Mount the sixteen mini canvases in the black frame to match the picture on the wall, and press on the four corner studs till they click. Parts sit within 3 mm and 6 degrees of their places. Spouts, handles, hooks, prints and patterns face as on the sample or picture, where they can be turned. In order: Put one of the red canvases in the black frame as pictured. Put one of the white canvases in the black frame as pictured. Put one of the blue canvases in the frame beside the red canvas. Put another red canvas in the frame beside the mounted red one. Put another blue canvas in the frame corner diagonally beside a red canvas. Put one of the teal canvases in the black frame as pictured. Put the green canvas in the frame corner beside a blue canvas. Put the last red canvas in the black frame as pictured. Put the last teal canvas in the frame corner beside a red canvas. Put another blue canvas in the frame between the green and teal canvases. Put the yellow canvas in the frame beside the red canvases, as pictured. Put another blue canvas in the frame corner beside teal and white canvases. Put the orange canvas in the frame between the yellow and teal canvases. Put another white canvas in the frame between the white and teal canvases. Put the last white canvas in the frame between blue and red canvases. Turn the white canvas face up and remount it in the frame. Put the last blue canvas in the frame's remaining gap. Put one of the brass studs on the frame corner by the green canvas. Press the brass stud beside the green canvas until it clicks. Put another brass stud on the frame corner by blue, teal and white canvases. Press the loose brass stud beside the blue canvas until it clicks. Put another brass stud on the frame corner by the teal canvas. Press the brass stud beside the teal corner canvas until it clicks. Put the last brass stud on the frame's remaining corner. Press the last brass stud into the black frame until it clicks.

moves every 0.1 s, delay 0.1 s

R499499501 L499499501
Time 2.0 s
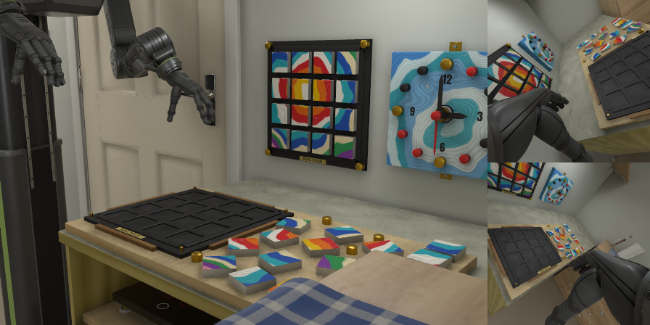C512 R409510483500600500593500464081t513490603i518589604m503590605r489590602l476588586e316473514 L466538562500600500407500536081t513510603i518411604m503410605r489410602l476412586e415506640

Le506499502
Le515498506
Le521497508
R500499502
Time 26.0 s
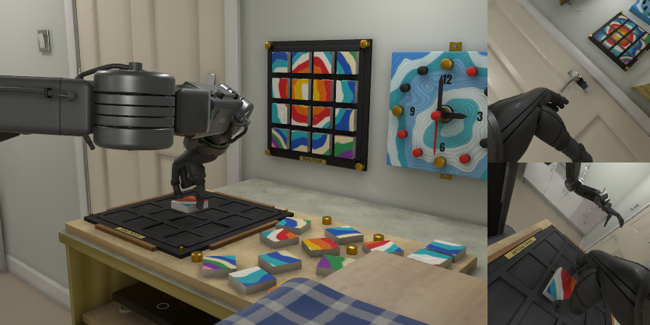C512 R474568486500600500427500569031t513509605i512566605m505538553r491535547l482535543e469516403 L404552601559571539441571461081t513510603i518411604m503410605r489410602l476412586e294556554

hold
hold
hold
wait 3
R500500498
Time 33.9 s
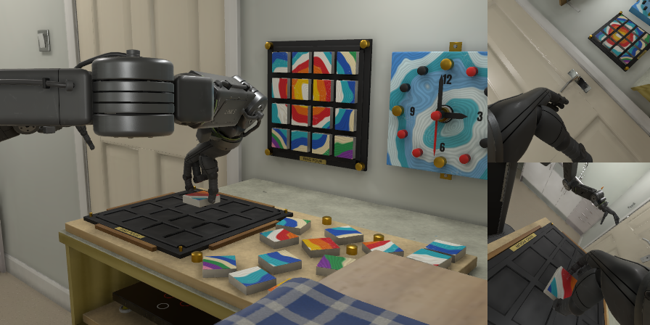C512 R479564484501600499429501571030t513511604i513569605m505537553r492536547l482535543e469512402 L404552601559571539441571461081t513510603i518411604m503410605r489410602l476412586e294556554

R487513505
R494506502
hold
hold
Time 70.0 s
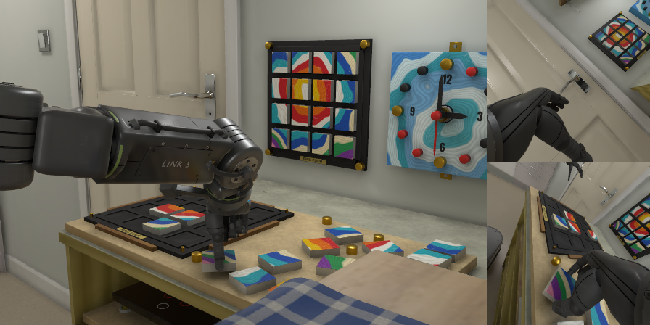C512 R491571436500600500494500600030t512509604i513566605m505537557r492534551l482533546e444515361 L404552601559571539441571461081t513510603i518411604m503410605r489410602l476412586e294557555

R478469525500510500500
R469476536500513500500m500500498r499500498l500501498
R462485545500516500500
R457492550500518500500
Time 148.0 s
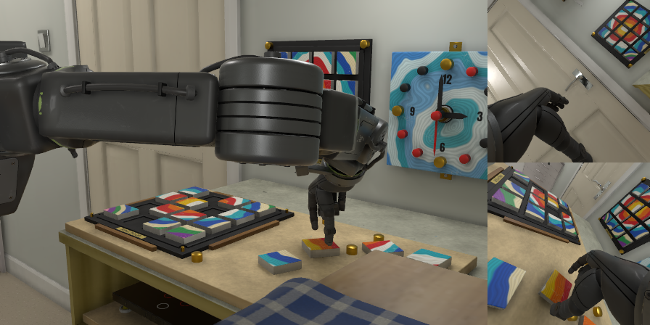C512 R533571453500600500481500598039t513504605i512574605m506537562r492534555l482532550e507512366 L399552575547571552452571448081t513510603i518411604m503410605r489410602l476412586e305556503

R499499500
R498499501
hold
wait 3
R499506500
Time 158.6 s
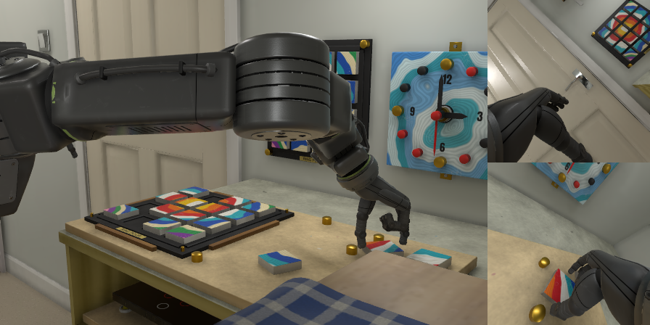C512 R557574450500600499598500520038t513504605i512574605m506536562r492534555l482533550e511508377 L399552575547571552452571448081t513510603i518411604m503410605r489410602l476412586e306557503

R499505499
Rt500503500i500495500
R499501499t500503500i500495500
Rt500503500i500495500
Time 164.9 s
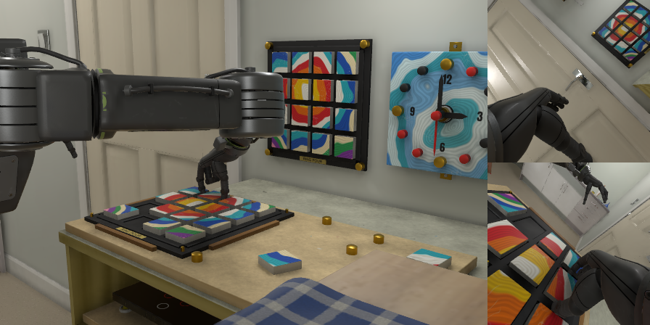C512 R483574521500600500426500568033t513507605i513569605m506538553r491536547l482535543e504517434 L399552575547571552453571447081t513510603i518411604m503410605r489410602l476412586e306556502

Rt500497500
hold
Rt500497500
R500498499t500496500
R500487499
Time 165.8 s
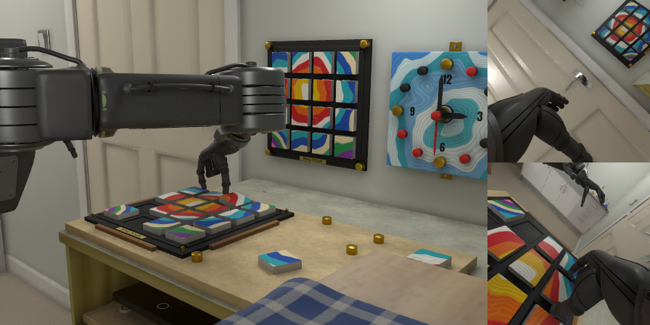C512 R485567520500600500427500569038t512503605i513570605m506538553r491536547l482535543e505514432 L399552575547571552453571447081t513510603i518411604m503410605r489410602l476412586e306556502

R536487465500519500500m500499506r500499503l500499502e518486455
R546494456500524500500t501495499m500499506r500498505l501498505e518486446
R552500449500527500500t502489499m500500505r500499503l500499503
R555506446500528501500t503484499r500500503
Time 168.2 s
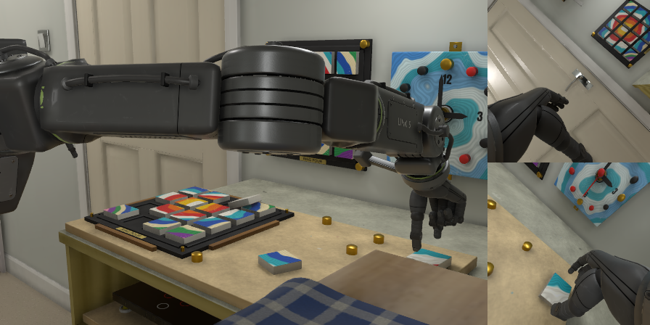C512 R572570439500600500571500571038t512505604i513574605m506537562r492534555l482533550e508510368 L400552575547571552452571448081t513510603i518411604m503410605r489410602l476412586e306556502

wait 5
R498500500
hold
hold
R499499500
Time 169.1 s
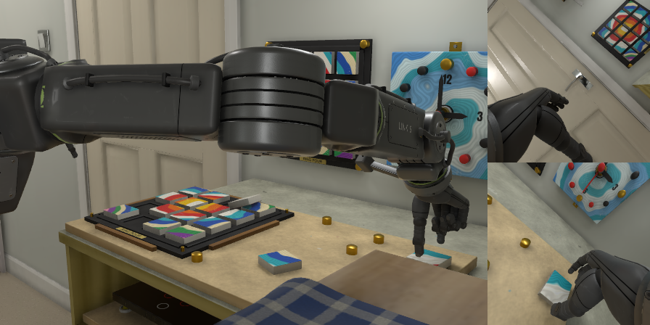C512 R572571439500600500571500571038t512505604i513574605m506537562r492534555l482533550e508510368 L399552575547571552452571448081t513510603i518411604m503410605r489410602l476412586e306556502

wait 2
R499506501
R500512501
R500514501
R500512500t500502500i500497500
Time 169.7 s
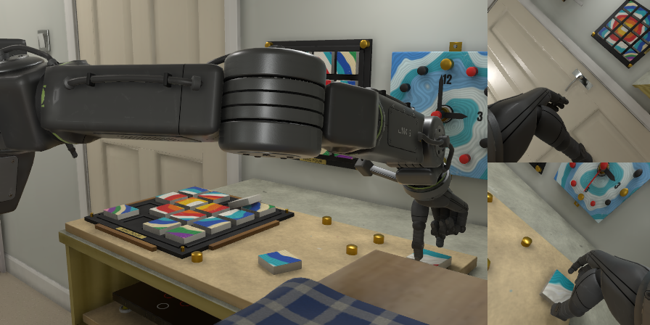C512 R572574439500600500571500571038t512505604i513574605m506537562r492534555l482533550e508511369 L399552575547571552452571448081t513510603i518411604m503410605r489410602l476412586e306556502

R499508500t500505500i500495500
R499505500i500495500
Rt500504500i500495500
Rt500504500i500495500
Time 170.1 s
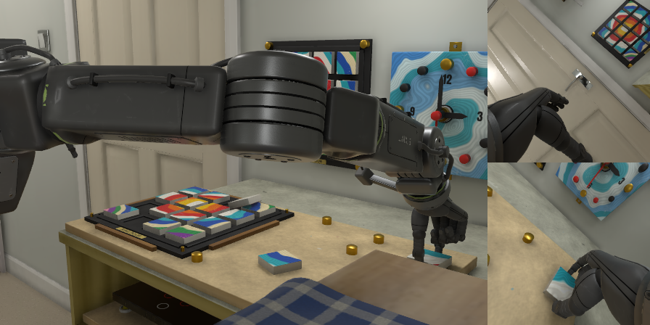C512 R572576439500600500571500571032t512508604i513570605m506537562r492534555l482533550e508512369 L399552575547571552452571448081t513510603i518411604m503410605r489410602l476412586e306556502

Rt500501500i500498500
Rt501506500i501494500m500500499r500500499l500500499
Rt501511499i501489499m500500497r500500497l501500498
Rt501512499i501488499
R499498499t501513499i501487499m500500497l501500498
R499490499t501513499m500500497r500500498l501500498
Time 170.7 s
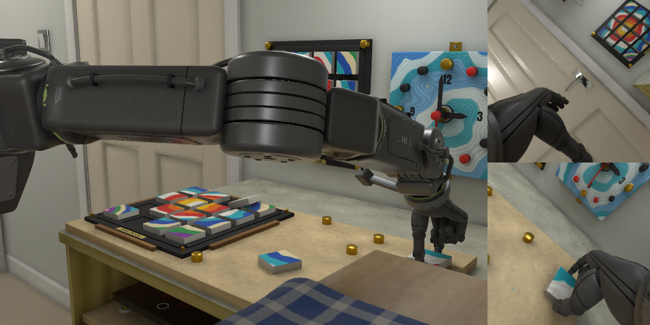C512 R572576439500600500571500571030t513510604i513568605m506537559r492534553l482533548e508512369 L399552575547571552452571448081t513510603i518411604m503410605r489410602l476412586e306556502

R497480500i501487498r500500498
R491470504500497500500m500500497r500500498l500500498
R482466509500494500500
R470469517500489500500m500500498r500500498l500500498
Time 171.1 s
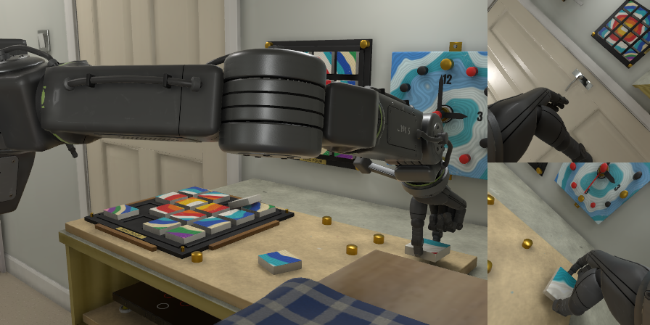C512 R570569441500600500569500572030t513510605i513567605m506537555r492534550l482533545e508510367 L400552575547571552452571448081t513510603i518411604m503410605r489410602l476412586e306556502

R458476524500484500500
R448484529500480500500m500501498r500501498l500501499
R441492532500478500500e499497499
R437496534500477500500e501495503
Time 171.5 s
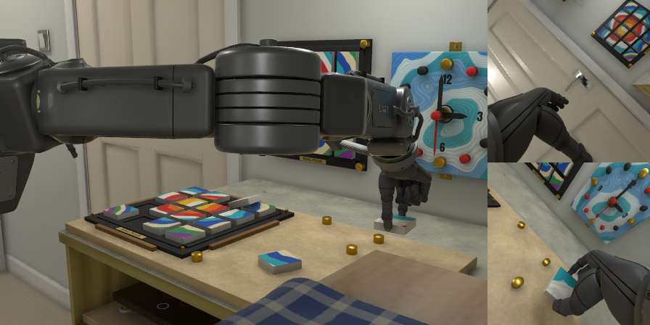C512 R556563449501600500554500584030t513510605i513567605m506538553r492535548l482534544e507509365 L399552575547571552452571447081t513510603i518411604m503410605r489410602l476412586e306556502

R436498535500476501500
R435499536500475501500r500501499l500501499
R435500536501475501500
R435500536501475501500
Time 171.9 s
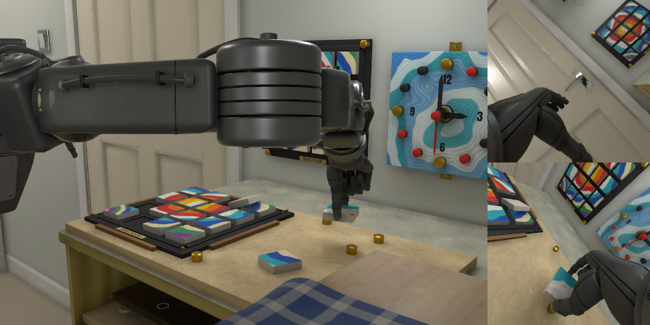C512 R536562460501600499531500595030t513510605i513567605m506538553r492535548l482535543e508508367 L399552575547571552452571448081t513510603i518411604m503410605r489410602l476412586e306556502

R435500536501476501500
R435500536500476501500e509492527
R435500536500476501500
R435500536500475501500
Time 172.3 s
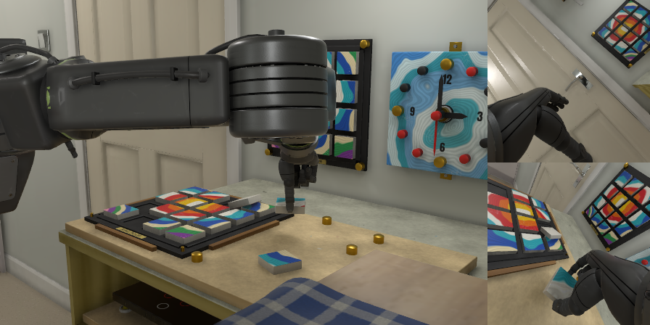C512 R516562472501600500505500600030t513510605i513567605m506538553r492536547l482535543e510506375 L399552575547571552452571447081t513510603i518411604m503410605r489410602l476412586e306556502

R435500535500475501500
R435500535500475501500
R436500535501476500500e506495547
R436500535501476500500e503494553
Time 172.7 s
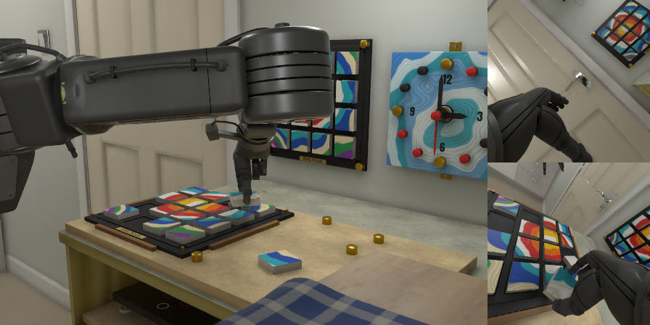C512 R496562483501600499478501598030t513510605i513567605m506538553r492536547l482535543e513505388 L399552575547571552452571447081t513510603i518411604m503410605r489410602l476412586e306556502

R436500535501476501500e501495554
R436499535500476501500e498497557
R436499535500476501500e494500561
R436499535500476500500e491501560
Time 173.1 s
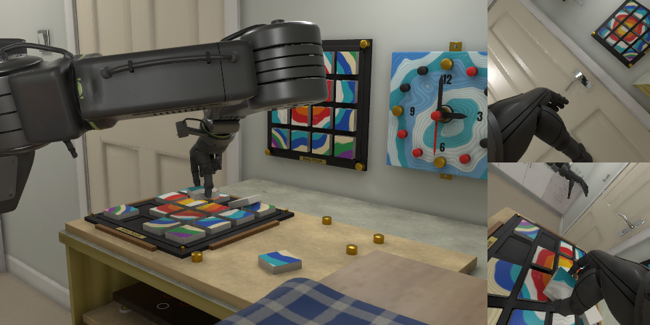C512 R476562494500600499453501588030t513510605i513567605m506538553r492536547l482535543e512503406 L399552575547571552452571447081t513510603i518411604m503410605r489410602l476412586e306556502

R437500534501476500500e487503560
R442504531501478501500e484508558
R449509527501481501500e484511550
R460515521501485501500
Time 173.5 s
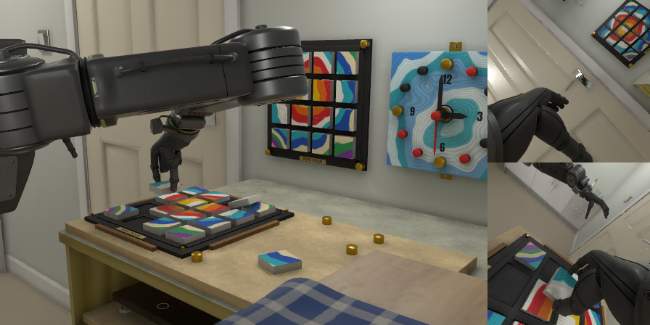C512 R457563505500600499433501574030t513510605i513567605m506538553r492536547l482535543e508505425 L399552575547571552453571447081t513510603i518411604m503410605r489410602l476412586e306556502

R472519514501490500500
R484515507501494500500
R493509503
hold
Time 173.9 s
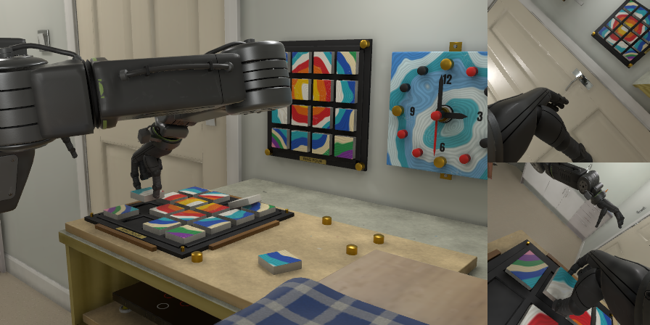C512 R450568509500600500426500568030t513510605i513567605m506538553r492536547l482535543e505508432 L399552575547571552453571447081t513510603i518411604m503410605r489410602l476412586e306556502

hold
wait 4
R501499498
Rt499513498r499501499
hold
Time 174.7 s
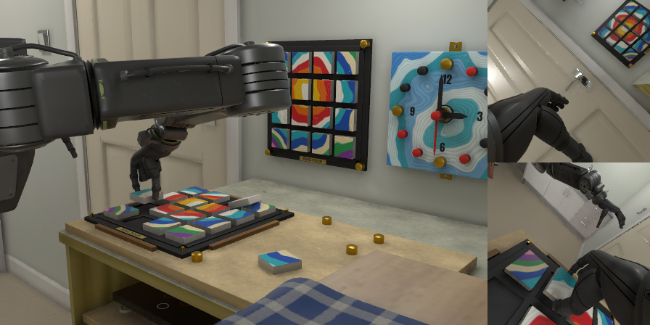C512 R450569509500600500426500568030t512510605i513567605m506538553r492536547l482535543e505509432 L399552575547571552453571447081t513510603i518411604m503410605r489410602l476412586e306556502

R500500498
hold
Rt502513499
hold
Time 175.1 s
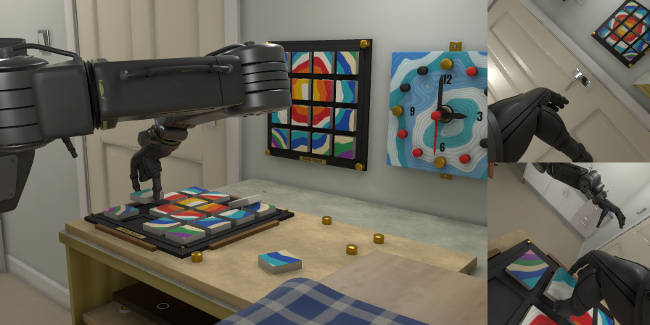C512 R450569509500600500426500568030t511510604i513567605m506538553r491536547l482535543e505509432 L399552575547571552453571447081t513510603i518411604m503410605r489410602l476412586e306556502

R500500498
R500506497500501500500
R500513497
R500515497
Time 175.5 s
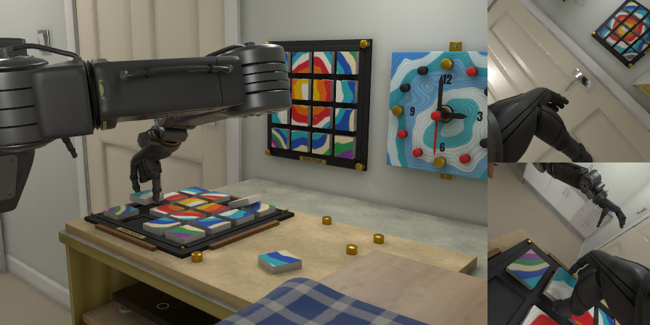C512 R450571508500600500427500568030t512510604i513567605m506538553r491536547l482535543e505509432 L399552575547571552453571447081t513510603i518411604m503410605r489410602l476412586e306556502

R500512498500501500500t501510499i501491499
R500507499t500504500i500497500
Rt500499500i500501500
Ri500501500
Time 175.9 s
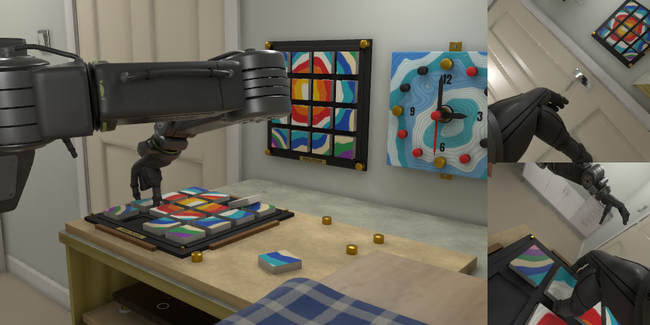C512 R450574508500600500427500569032t512509604i512568605m506538553r491536547l482535543e505511432 L399552575547571552453571447081t513510603i518411604m503410605r489410602l476412586e306556502

Rt500498500i500502500
Rt500498500i500502500
Rt500498500i500503500
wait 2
Rt501498500i500502500
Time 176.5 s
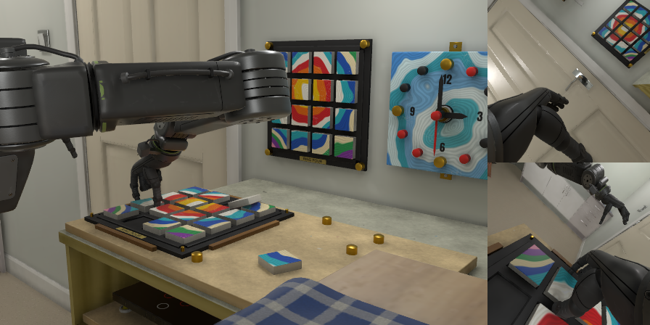C512 R450574508500600500427500569035t512507604i512571605m506538553r491536547l482535543e505511432 L399552575547571552453571447081t513510603i518411604m503410605r489410602l476412586e306556502

hold
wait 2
R500490498
R500481498t500498500
R500472499t500498500i500499500e500484498
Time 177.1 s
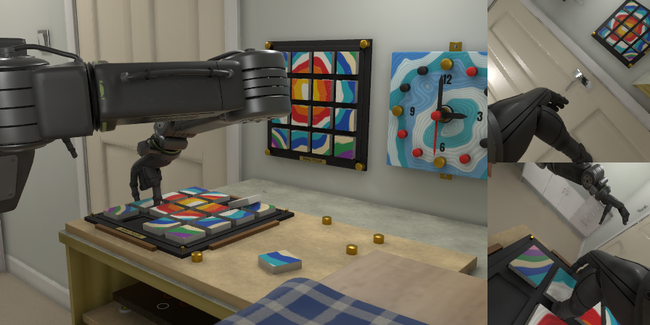C512 R450572508500600500427500569037t512505604i512572605m506538553r491536547l482535543e505510432 L399552575547571552453571447081t513510603i518411604m503410605r489410602l476412586e306556502

R501471499500501501500t500496500i500503500m500500501r500499501l500500501
R505478498500504502500t500497500i500504500m500499505
R511486498499508504500t500499500m500498506r500498505l500498504
R519493497499513507500m500499506r500499503l500499503
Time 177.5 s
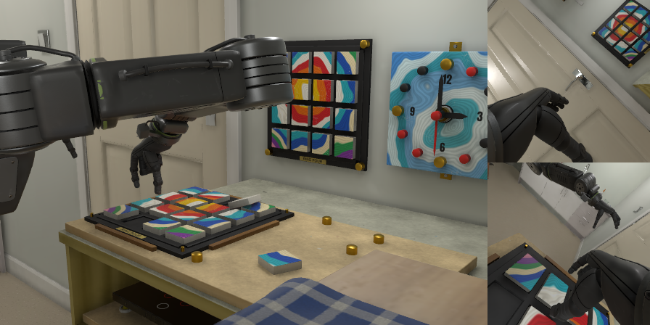C512 R451564508499600500430499571041t512502604i512576605m506536557r491535549l481534544e506506430 L399552575547571552453571447081t513510603i518411604m503410605r489410602l476412586e306556502

R526496497499518509500m500500505r500499506l501499504
R531497497499521511500l501499503
R534497496499523512500
R534497496499523512500r500500502e509503474
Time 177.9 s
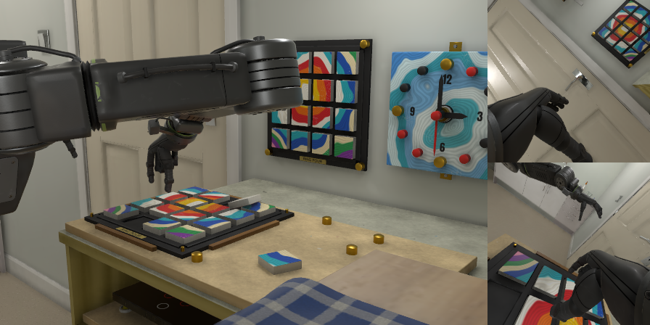C512 R460563508487599500447493584041t512503604i512576605m506536562r491534554l482533549e509508422 L399552575547571552453571447081t513510603i518411604m503410605r489410602l476412586e306556502

R534498496498523512500l500500501e508501474
R534498496498524512500
R534498496498524512500
R534498496498524511500
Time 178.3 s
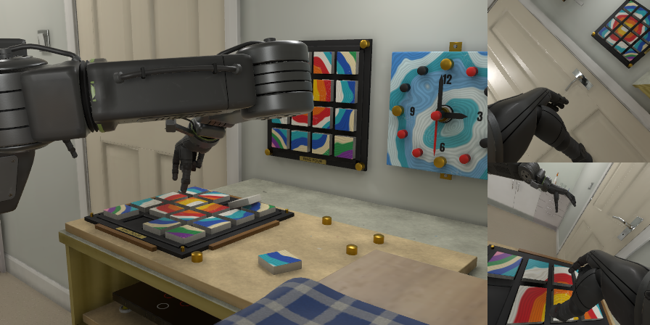C512 R470563507475597503471490595041t512503604i512576605m506536562r491534556l482533550e511508414 L399552575547571552453571447081t513510603i518411604m503410605r489410602l476412586e306556502

R533498496499523511500
R533498496499523511500
R533498496499523512500
R533498495498524512500
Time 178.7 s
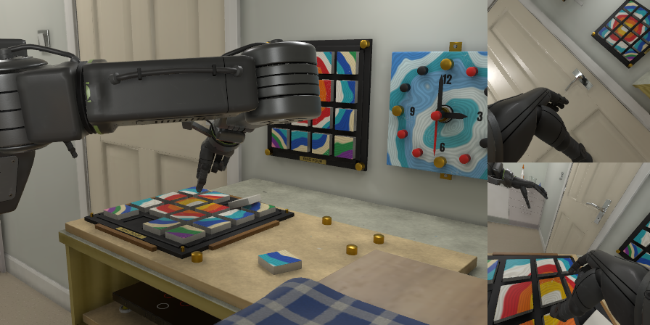C512 R480562506464593509498490599041t512503604i512576605m506536562r491534556l482533550e513509408 L399552575547571552453571447081t513510603i518411604m503410605r489410602l476412586e306556502

R533498495498524512500e502497483
R533498495498524511500e501495486
R533498496499523512500e501495486
R533498496499523511500
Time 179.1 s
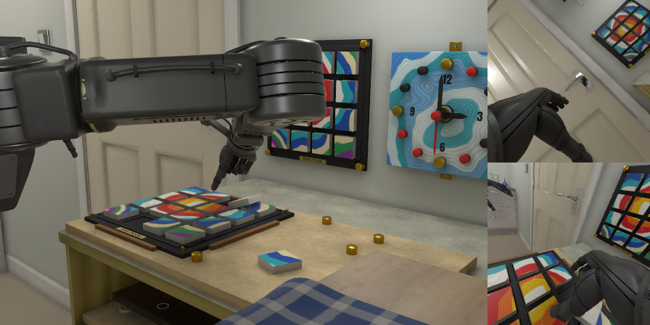C512 R491562505455588517525493597041t512503604i512576605m506536562r491534556l482533550e513508403 L399552575547571552453571447081t513510603i518411604m503410605r489410602l476412586e306556502

R532497496499523511500
R528498496499520510500
R522498496499516508500
R513499497499510505500
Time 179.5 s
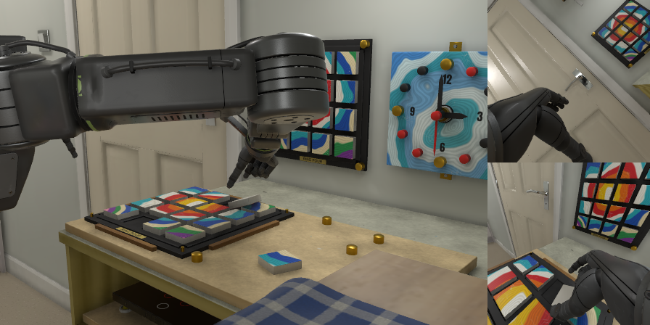C512 R500561505451583527546499589041t512503604i512576605m506536562r491534556l482533550e513507399 L399552575547571552453571448081t513510603i518411604m503410605r489410602l476412586e306556502

R507499498
hold
R501499499500501500500
hold
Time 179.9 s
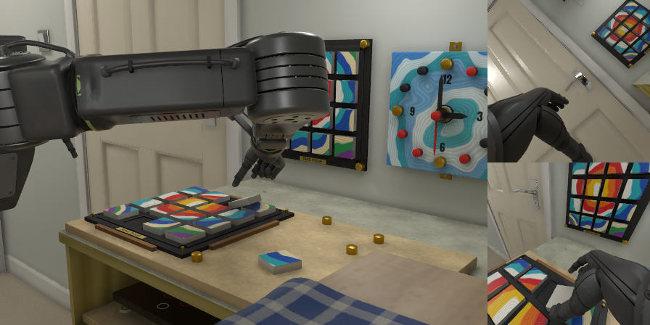C512 R502561505450582529550500586041t512503604i512576605m506536562r491534556l482533550e513507399 L399552575547571552453571447081t513510603i518411604m503410605r489410602l476412586e306556502

hold
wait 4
R498500500
hold
hold
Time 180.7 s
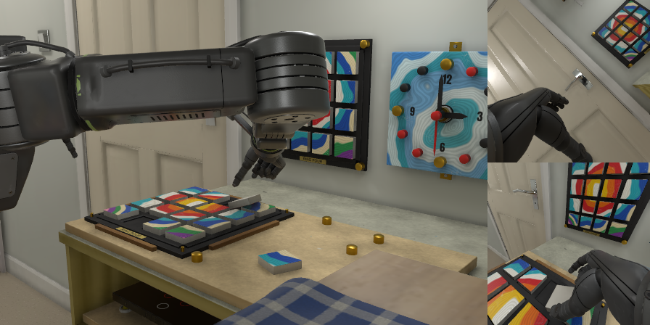C512 R502561505450582529550500586041t512503604i512576605m506536562r491534556l482533550e513506399 L399552575547571552452571447081t513510603i518411604m503410605r489410602l476412586e306556502

R499499499
hold
hold
R504512496499500498500
R508524494498499496500
